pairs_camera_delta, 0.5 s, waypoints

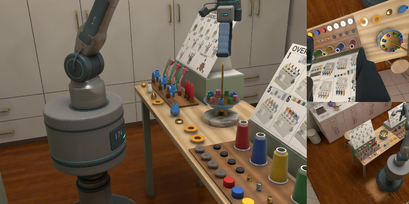R 234 -161 1027, 6 93 36, 30 -36 89, 90. Base. Camera 1330, -5 -93 -36

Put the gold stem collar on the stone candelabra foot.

position x=-44 y=+59 z=+99 rotation rx=+0.6 ry=-21.6 rz=-20.2 | base forward=+0 left=+0 turn_left=+0.0
